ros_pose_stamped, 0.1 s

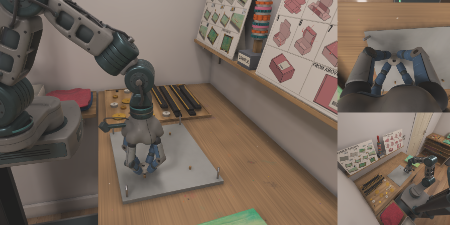R 358 -232 57, 0 1 -100, 71 71 0, 28, tips 0 -23 156, 24 0 157, 0 24 157, -23 0 156. Base. Camera 280 -845 520, 21 87 -44, 97 -24 1
pose: {position: {x: 0.3582, y: -0.2319, z: 0.0570}, orientation: {x: -0.384, y: -0.923, z: -0.003, w: 0.002}}
gripper: {position: 0.0279}
thumb: {thumb_x: 0.0000, thumb_y: -0.0227, thumb_z: 0.1561}
index: {index_x: 0.0244, index_y: 0.0000, index_z: 0.1574}
middle: {middle_x: 0.0000, middle_y: 0.0242, middle_z: 0.1566}
ring: {ring_x: -0.0226, ring_y: 0.0000, ring_z: 0.1565}
base: {forward: 0.0000, left: 0.0000, turn_left: 0.000}

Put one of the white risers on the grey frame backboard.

pose: {position: {x: 0.3582, y: -0.2321, z: 0.0460}, orientation: {x: -0.384, y: -0.923, z: -0.001, w: 0.000}}
gripper: {position: 0.0131}
thumb: {thumb_x: 0.0000, thumb_y: -0.0104, thumb_z: 0.1501}
index: {index_x: 0.0034, index_y: 0.0000, index_z: 0.1474}
middle: {middle_x: 0.0000, middle_y: 0.0012, middle_z: 0.1447}
ring: {ring_x: -0.0027, ring_y: 0.0000, ring_z: 0.1463}
